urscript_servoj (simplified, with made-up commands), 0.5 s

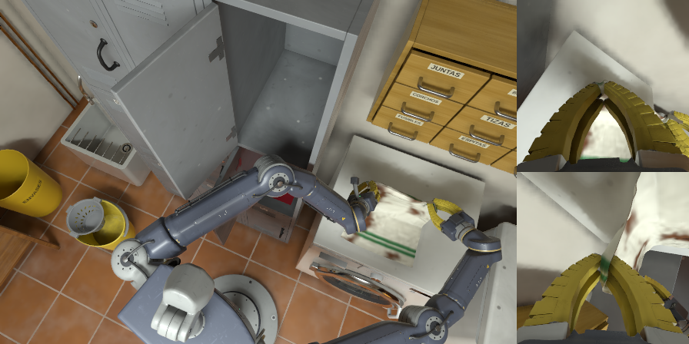R joints 73 40 -70 35 -69 77 60, 826 -403 1009, 45 72 -53, -89 37 -25, 0. L joints 102 -19 -134 72 72 -72 -172, 748 -180 1011, 85 3 -53, 42 -66 63, 0. Camera 131 -128 2229, 31 25 -92, 60 -80 -1
right: servoj([1.2712, 0.7054, -1.2301, 0.6164, -1.1972, 1.3457, 1.0465])
right: rq_move(254)
left: servoj([1.7872, -0.3298, -2.3361, 1.2582, 1.2496, -1.2524, -3.0057])
left: rq_move(255)

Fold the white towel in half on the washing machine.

right: servoj([1.2301, 0.6977, -1.2149, 0.5656, -1.2104, 1.3800, 0.6406])
left: servoj([1.6553, -0.2788, -2.2180, 1.2745, 1.1345, -1.3801, -3.0057])
